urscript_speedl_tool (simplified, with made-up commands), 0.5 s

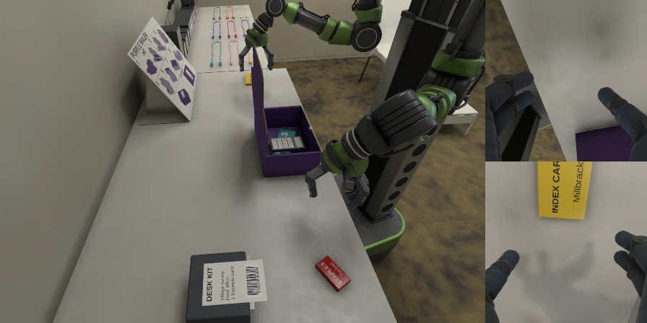R 40 476 1096, -1 100 -1, 99 2 16, 103, tips 0 -61 145, 12 59 147, -12 60 146. L 193 487 398, 0 100 0, -96 0 27, 69, tips 0 44 145, 12 -42 146, -12 -42 146. Base. Camera 571, -2 68 73, 100 3 0

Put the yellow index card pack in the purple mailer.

right: speedl(in_tool([0.092, -0.002, 0.080, -0.01, -0.01, 0.29]), a=5)
right: rq_move(45)
right: set_thumb([0.000, 0.000, 0.000])
right: set_index([0.000, 0.000, 0.000])
right: set_middle([0.000, 0.000, 0.000])
left: speedl(in_tool([-0.001, 0.000, 0.000, 0.00, 0.00, 0.00]), a=5)
left: rq_move(114)
left: set_thumb([0.000, 0.000, 0.000])
left: set_index([0.000, 0.000, 0.000])
left: set_middle([0.000, 0.000, 0.000])
set_base([0.000, 0.000, 0.000])
